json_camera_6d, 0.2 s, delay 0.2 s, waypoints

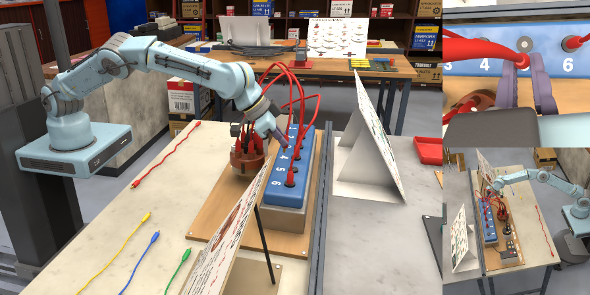R 155 -23 917, 65 72 25, -12 42 -90, 14. Base. Camera 575, -3 -90 -43
{"arm": {"position": [0.155, -0.023, 0.917], "rotation": [0.751, -0.555, -0.357, -0.121, 0.416, -0.901], "gripper": 0.014}, "base": [0.000, 0.000, 0.000]}

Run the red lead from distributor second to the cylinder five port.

{"arm": {"position": [0.174, 0.002, 0.926], "rotation": [0.707, -0.603, -0.370, -0.114, 0.419, -0.901], "gripper": 0.000}, "base": [0.000, 0.000, 0.000]}
